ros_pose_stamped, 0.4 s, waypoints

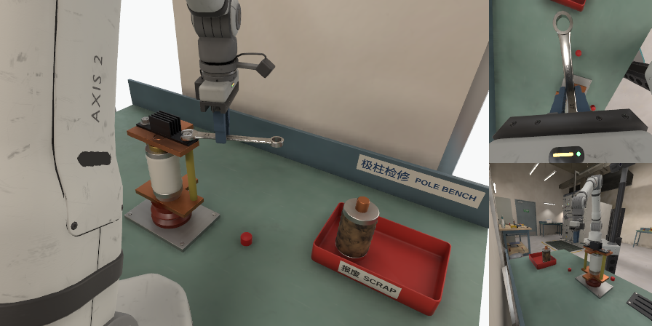R 299 446 261, 1 0 -100, -49 -87 0, 18. Base. Camera 162 -135 594, 25 79 -56, 95 -30 0
pose: {position: {x: 0.2992, y: 0.4456, z: 0.2611}, orientation: {x: -0.968, y: 0.251, z: -0.006, w: 0.000}}
gripper: {position: 0.0178}
base: {forward: 0.0000, left: 0.0000, turn_left: 0.000}

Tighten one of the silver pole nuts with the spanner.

pose: {position: {x: 0.2809, y: 0.4236, z: 0.2618}, orientation: {x: -0.916, y: 0.401, z: -0.001, w: -0.004}}
gripper: {position: 0.0001}
base: {forward: -0.0001, left: 0.0000, turn_left: 0.000}
